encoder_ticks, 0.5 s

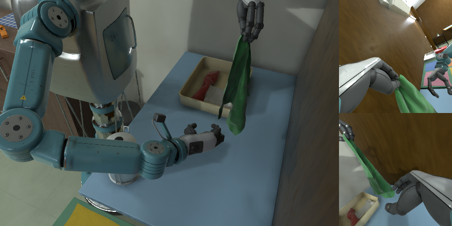R joints 35 68 -49 93 146 -33 -13, 481 -254 1025, -7 91 -42, 100 8 1, 41, tips 15 19 124, 21 74 126, 4 75 125. L joints 85 13 -60 77 89 -49 -3, 548 -107 1241, 5 -52 -85, -44 75 -49, 0, tips 14 -48 120, 20 -55 123, 4 -55 123. Torso joints 377. Base. Camera 519 -775 1582, -19 69 -70, 97 26 0
2441,2823,1493,3112,3714,1673,1899,41,15,19,124,21,74,126,4,75,125,3018,2191,1369,2919,3060,1490,2012,0,14,-48,120,20,-55,123,4,-55,123,377,0,0,2048

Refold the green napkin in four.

2405,2772,1565,3055,3694,1605,1905,41,16,19,124,21,74,126,4,75,125,3022,2144,1423,2801,3190,1399,1769,0,19,-64,112,20,-42,117,4,-50,121,377,0,0,2048
